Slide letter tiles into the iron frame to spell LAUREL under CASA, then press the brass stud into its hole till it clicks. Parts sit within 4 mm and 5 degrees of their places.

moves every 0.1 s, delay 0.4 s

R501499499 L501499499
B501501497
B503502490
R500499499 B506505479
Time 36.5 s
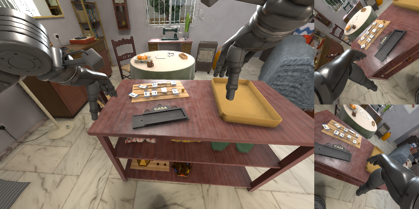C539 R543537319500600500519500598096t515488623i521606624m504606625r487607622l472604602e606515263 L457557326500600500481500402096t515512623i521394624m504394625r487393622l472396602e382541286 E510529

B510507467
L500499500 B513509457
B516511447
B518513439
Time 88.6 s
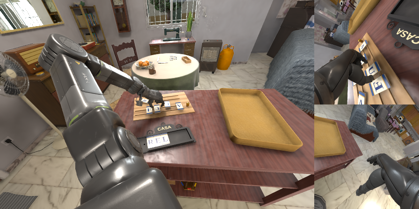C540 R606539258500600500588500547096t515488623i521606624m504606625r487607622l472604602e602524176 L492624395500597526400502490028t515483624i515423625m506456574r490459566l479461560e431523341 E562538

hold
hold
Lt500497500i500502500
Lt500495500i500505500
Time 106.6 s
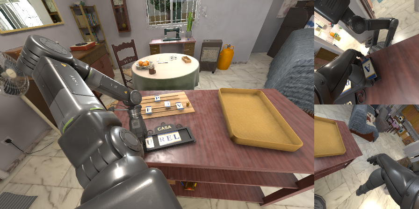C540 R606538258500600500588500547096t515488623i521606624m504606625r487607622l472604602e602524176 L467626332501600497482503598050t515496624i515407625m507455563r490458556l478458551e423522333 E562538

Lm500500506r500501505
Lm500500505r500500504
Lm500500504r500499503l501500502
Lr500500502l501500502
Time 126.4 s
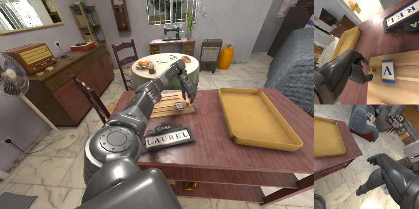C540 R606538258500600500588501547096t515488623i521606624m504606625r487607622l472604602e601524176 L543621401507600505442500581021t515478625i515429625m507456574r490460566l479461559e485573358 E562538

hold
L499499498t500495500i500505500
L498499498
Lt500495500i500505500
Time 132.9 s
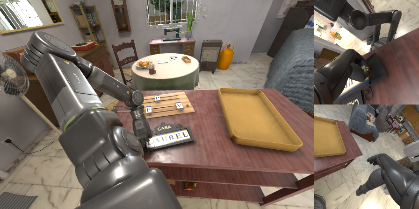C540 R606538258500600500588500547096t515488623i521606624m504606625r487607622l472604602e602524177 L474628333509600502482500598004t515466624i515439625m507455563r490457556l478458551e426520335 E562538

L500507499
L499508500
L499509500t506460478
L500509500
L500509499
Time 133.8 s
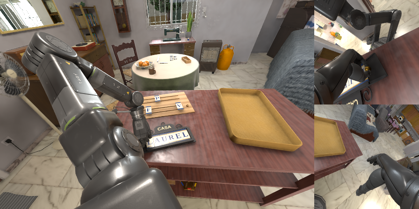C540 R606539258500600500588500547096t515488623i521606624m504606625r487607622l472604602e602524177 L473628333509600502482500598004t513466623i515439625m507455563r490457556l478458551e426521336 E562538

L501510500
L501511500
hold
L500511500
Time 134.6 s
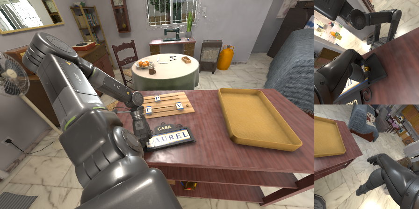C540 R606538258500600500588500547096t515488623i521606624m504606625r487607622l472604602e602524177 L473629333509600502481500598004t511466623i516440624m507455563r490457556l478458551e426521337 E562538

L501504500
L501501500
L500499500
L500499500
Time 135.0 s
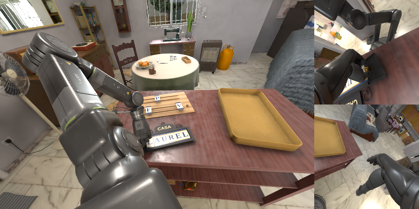C540 R606538258500600500588500547096t515488623i521606624m504606625r487607622l472604602e602524177 L473629333509600502481500598004t511467623i516440624m507455563r490457556l478458551e426521337 E562538

L501498500
hold
hold
L500499499t507469486i506531485
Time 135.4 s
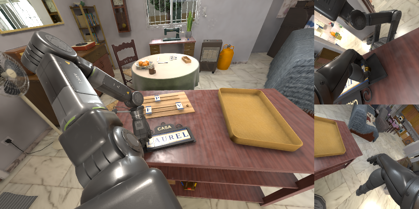C540 R606538258500600500588500547096t515488623i521606624m504606625r487607622l472604602e602524177 L473628333509600502482500598004t511466623i516440625m507455563r490457556l478458551e426521336 E562538

Lt502489497i502511497
Lt500501500i500499500
L500500500t500501500i500499500
Lt500501500i499499500
Lt501502500i500499500
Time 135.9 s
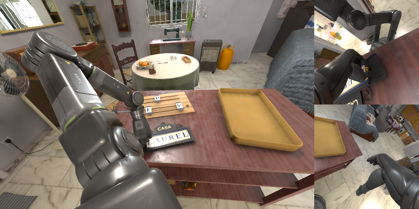C540 R606538258500600500588500547096t515488623i521606624m504606625r487607622l472604602e602524177 L474628333509600502482500598004t511467623i516440625m507455563r490457556l478458551e426521336 E562538

Lt501507500i500495500m500500502r500501501l500501501
Lt502511500i500488500m500500504r501503503l500500503
L501499499t503508500m499500506r500502506l500501504
Li500495500m499500506l501502506
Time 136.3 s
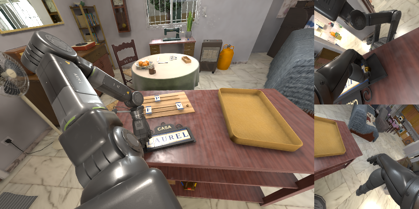C540 R606538258500600500588500547096t515488623i521606624m504606625r487607622l472604602e602524177 L473628333509600502482500598008t511469624i516437625m507455563r490457556l478458551e426521336 E562538

Li500501500m500500505r500500503l501502503
Lm500501504r500500502l500500502
L501498499m500501503r500500502l500500502
L501493499m500501502r500500502
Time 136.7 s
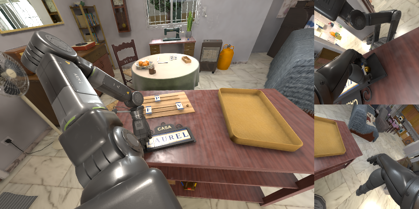C540 R606538258500600500588500547096t515488623i521606624m504606625r487607622l472604602e602524176 L473628333509600502482500598023t513478624i515427625m507455567r490460559l478458554e426521335 E562538

L501485499r500500502
L504472500r500500502
L508461501l501501501
L512455502
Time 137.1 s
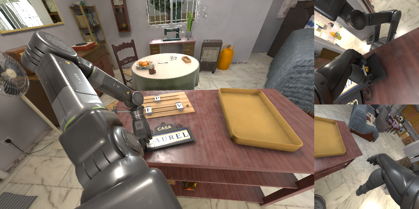C540 R606538258500600500588500547096t515488623i521606624m504606625r487607622l472604602e602524176 L473628333509600502482500598023t514479624i515427625m506456573r490460563l478460558e426520335 E562538

L513457502
L509467501e495492487
L504478500
L501489500
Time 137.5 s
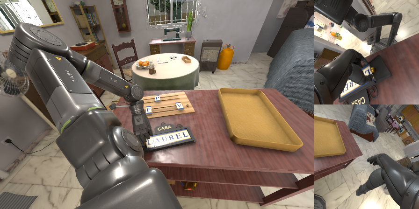C540 R606538258500600500588500547096t515488623i521606624m504606625r487607622l472604602e602524176 L475618333509600502482500598023t514479624i515427625m506457574r490460566l478461559e425515330 E562538

hold
L501499499
hold
hold
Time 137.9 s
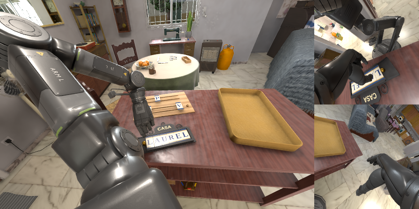C540 R606538258500600500588500547096t515488623i521606624m504606625r487607622l472604602e602524177 L478604334509600502482500598022t514479624i515427625m506457574r490460566l479461560e423510324 E562538

hold
hold
hold
hold
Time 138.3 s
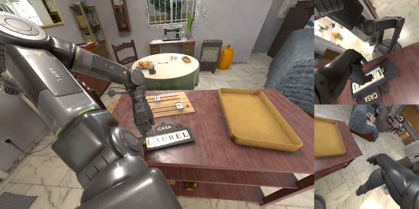C540 R606538258500600500588500547096t515488623i521606624m504606625r487607622l472604602e602524177 L478603334509600502482500598022t514479624i515427625m506457574r490460566l479461560e423510324 E562538

hold
hold
hold
hold
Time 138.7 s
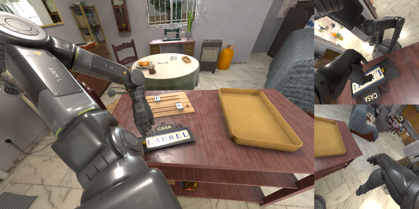C540 R606538258500600500588500547096t515488623i521606624m504606625r487607622l472604602e602524177 L478603334509600502482500598022t514479624i515427625m506457574r490460566l479461560e423510324 E562538

hold
hold
hold
hold
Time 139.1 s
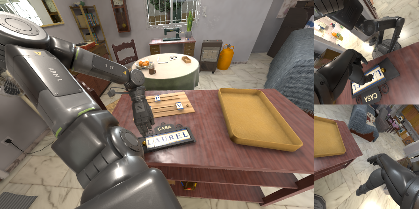C540 R606538258500600500588500547096t515488623i521606624m504606625r487607622l472604602e602524177 L478603334509600502482500598022t514479624i515427625m506457574r490460566l479461560e423510324 E562538

done
